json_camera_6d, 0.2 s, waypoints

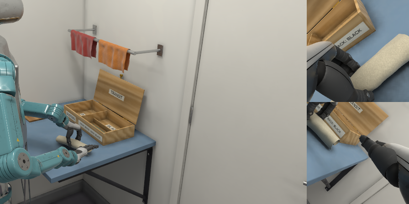R -316 288 1476, 10 73 68, 43 -65 63, 30, tips 56 104 74, 27 144 97, 5 154 102. L -413 210 1692, -9 93 36, -57 25 -79, 32, tips 16 -21 125, 20 -69 126, 4 -68 126. Base. Camera 1675, 9 -93 -36
{"right": {"position": [-0.316, 0.288, 1.476], "rotation": [-0.899, -0.224, 0.377, 0.426, -0.648, 0.631], "gripper": 0.030, "thumb": [0.056, 0.104, 0.074], "index": [0.027, 0.144, 0.097], "middle": [0.005, 0.154, 0.102]}, "left": {"position": [-0.413, 0.210, 1.692], "rotation": [0.819, 0.277, -0.502, -0.566, 0.248, -0.787], "gripper": 0.032, "thumb": [0.016, -0.021, 0.125], "index": [0.020, -0.069, 0.126], "middle": [0.004, -0.068, 0.126]}, "base": [0.000, 0.000, 0.000]}

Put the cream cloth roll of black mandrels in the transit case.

{"right": {"position": [-0.316, 0.288, 1.476], "rotation": [-0.899, -0.224, 0.377, 0.426, -0.649, 0.631], "gripper": 0.030, "thumb": [0.056, 0.104, 0.074], "index": [0.027, 0.144, 0.096], "middle": [0.005, 0.153, 0.101]}, "left": {"position": [-0.413, 0.203, 1.689], "rotation": [0.819, 0.277, -0.502, -0.565, 0.247, -0.787], "gripper": 0.018, "thumb": [0.019, -0.060, 0.111], "index": [0.020, -0.043, 0.117], "middle": [0.004, -0.054, 0.121]}, "base": [0.000, 0.000, -0.001]}
